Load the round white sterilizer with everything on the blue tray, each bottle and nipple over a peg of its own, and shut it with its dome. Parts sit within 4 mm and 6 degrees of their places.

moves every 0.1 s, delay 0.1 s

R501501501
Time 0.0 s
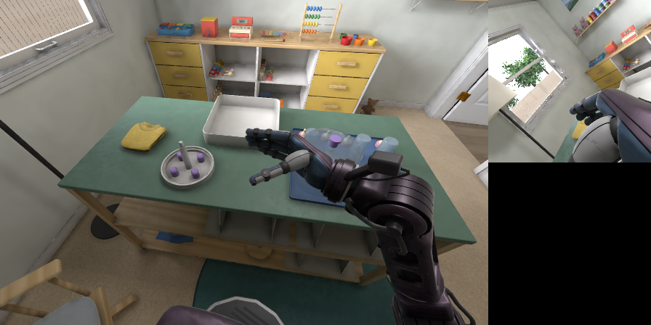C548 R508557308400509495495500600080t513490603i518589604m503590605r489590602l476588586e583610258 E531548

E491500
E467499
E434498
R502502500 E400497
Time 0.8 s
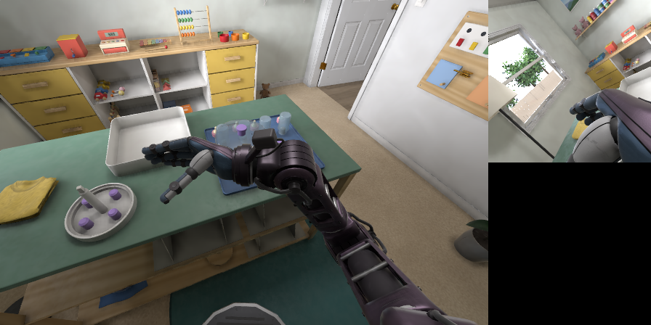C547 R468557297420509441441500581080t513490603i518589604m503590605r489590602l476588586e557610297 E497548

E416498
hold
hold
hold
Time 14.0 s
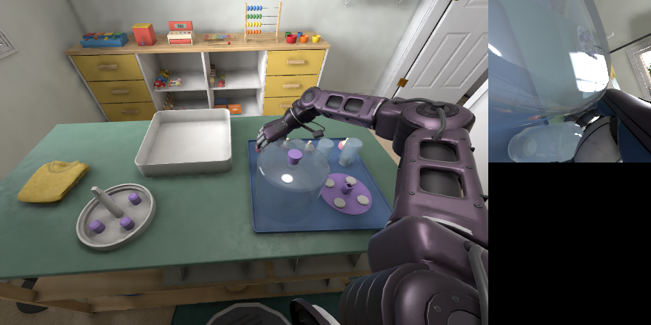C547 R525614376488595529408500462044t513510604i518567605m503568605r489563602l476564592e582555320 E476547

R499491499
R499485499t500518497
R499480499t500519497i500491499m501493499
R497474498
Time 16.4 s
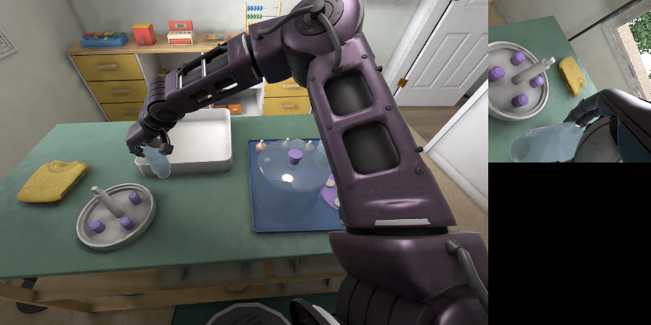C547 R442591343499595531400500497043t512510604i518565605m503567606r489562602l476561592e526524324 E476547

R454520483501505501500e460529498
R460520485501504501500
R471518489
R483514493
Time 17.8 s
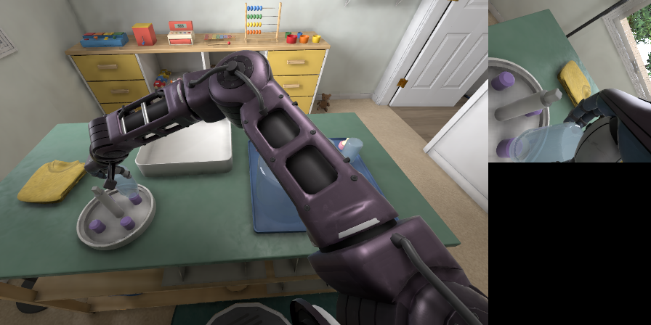C547 R419602335501595531400500504043t512510604i518565605m503567606r489562602l476561592e505538322 E476547

hold
R499506497
R499512495
R500518496
R500520498
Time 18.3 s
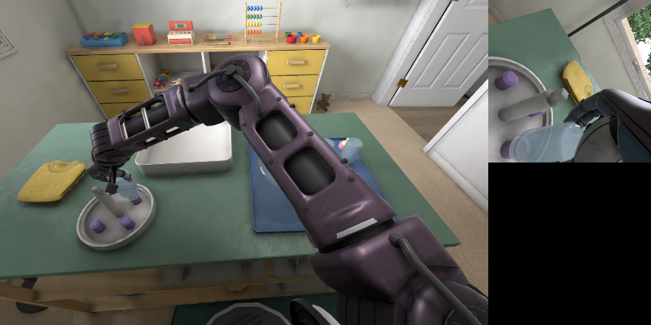C547 R419605334501595531400500504043t512510604i518565605m503567606r489562602l476561592e504539322 E476547

R500519499e502516504
R500515499e502515504
R500510499
hold
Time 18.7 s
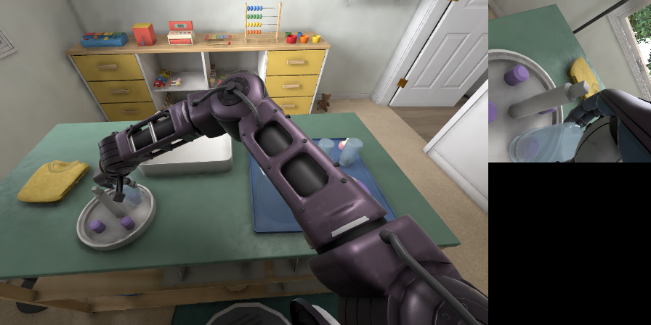C547 R419612334501595531400500504043t512510604i518565605m503567606r489562602l476561592e504546323 E476547

hold
hold
hold
Rt501510499i499495499m500496499r500499500
Rt501500500i500499500m500499500r500499500
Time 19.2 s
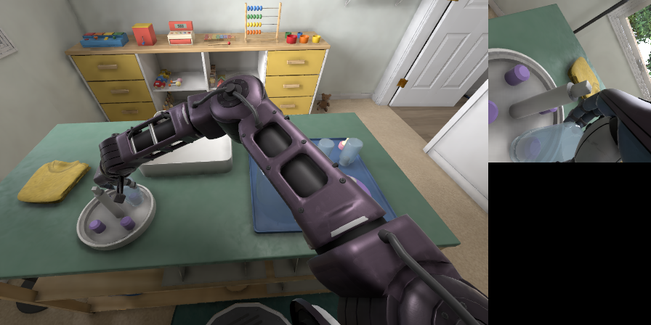C547 R419613334501595531400500504043t512510604i518565605m503567606r489562602l476561592e504547323 E476547

Rt500498500i500502500m500502500r500502500l500502500
Rt500496500i500504500m500504500r500505500l500505500
Rt500495500i500508500m500508500r500512500l500512500
Ri500507500l501511500
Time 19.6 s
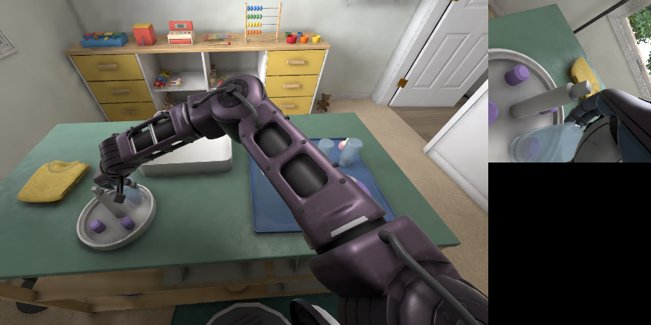C547 R419613334501595531400500504050t512507604i518569605m503570606r489566602l476565592e504547323 E476547

Rt500498500i500504500m500503500
hold
R500495499t500501500l500502500
R500483499
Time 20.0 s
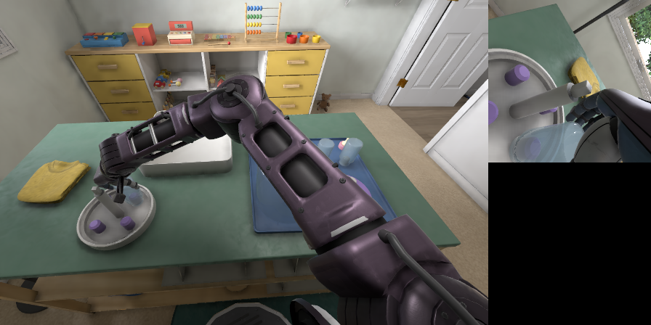C547 R419613334501595531400500504058t512504604i518574605m503574606r489574602l477575592e504547323 E476547

R501470499
R502459498500499500500
R509456496501497500500e515468499
R520459494501496500500e525466501
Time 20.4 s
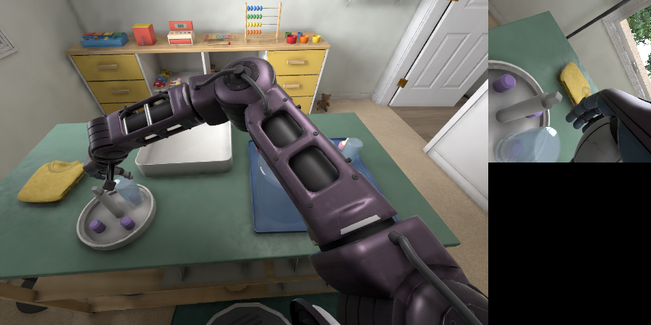C547 R420599333501595531400500503057t512504604i518574605m503574606r489574602l477574592e506540323 E476547

R532475496501495500500
R543499501501495500500
R549517509501495500500
R550522516501495500500
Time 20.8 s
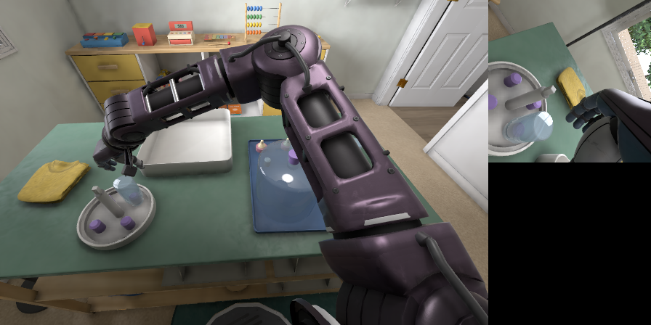C547 R434592334498594533400499496057t512504604i518574605m503574606r489574602l477574592e519532326 E476547

R549519520501495500500e548505507
R549514523501495499500
R548508525501495499500
R548505527501494500500
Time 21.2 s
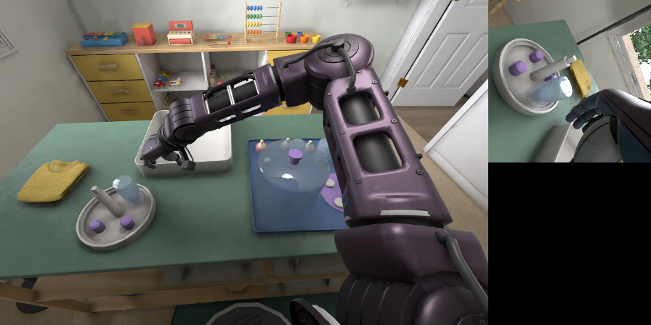C547 R454598343495594534401499489057t512504604i518574605m503574606r489574602l477574592e539535330 E476547

R547502528501494500500
R547499528501494500500
R547496528502494500500
R547494528502494499500e538513490
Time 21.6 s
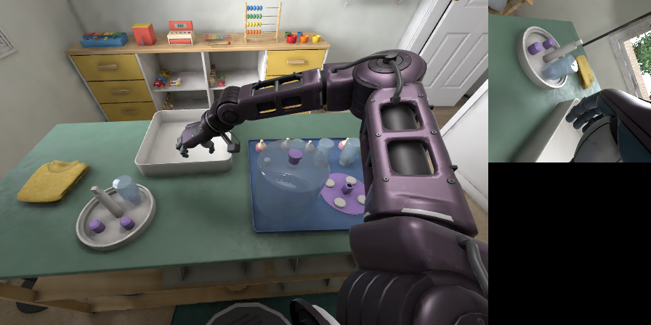C547 R474598355491593535402498480057t512504604i518574605m503574606r489574602l477574592e558539328 E476547

R547493527502493499500e533511489
R547491527502493500500e530510488
R548492525502494500500e527511488
R548492524502494500500e522508489
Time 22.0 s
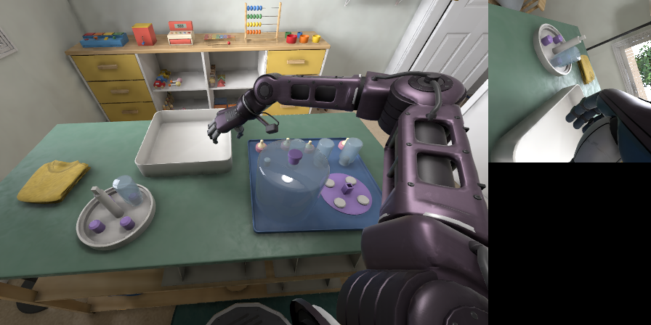C547 R493595367488592536404499471057t512504604i518574605m503574606r489574602l477574592e573545324 E476547

R550493523501494500500e519505489
R550495520501494500500
R551498517502495499500
R553501514502495499500
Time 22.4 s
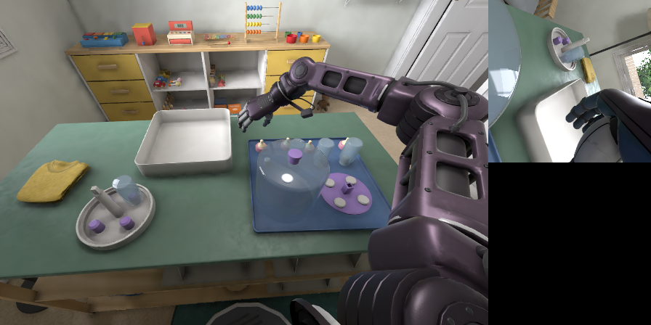C547 R514592376484592537407498463057t512504604i518574605m503574606r489574602l477574592e581549320 E476547

R553506510501495499500
R552513504501496500500
R550520499501496500500
R546525494501496499500e514507488
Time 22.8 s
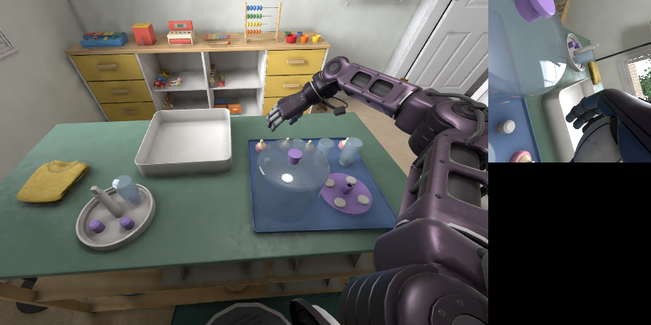C547 R536595380481591537410499457057t512504604i518574605m503574606r489574602l477574592e587553316 E476547

R535526492501497499500e512504489
R523523492
R512517494
R505508496
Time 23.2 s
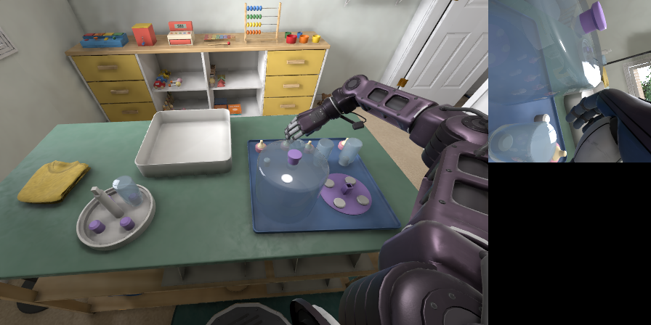C547 R549605378480591537411500454057t512504604i518574605m503574606r489574602l477574592e592556312 E476547

R500502498
hold
hold
hold
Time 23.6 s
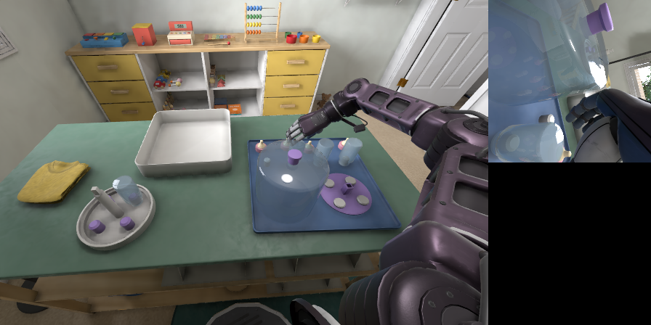C547 R550606377481591537411500454057t512504604i518574605m503574606r489574602l477574592e593557311 E476547

hold
hold
R498501500
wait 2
R500500499
hold
R500501499
R499509499
